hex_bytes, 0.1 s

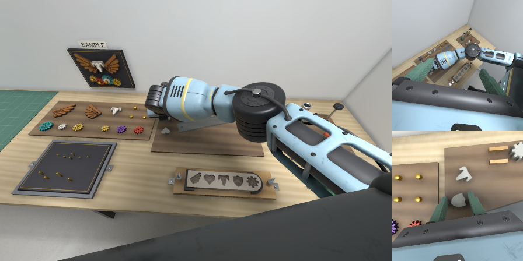R -135 505 492, -7 87 50, 99 0 14, 47. L -117 5 206, 66 64 41, 53 0 -85, 110. Base. Head -11 51. Camera 534, 0 78 63, 100 0 0

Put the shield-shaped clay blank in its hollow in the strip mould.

800800800800800800B24800800800800800800000800800800800800
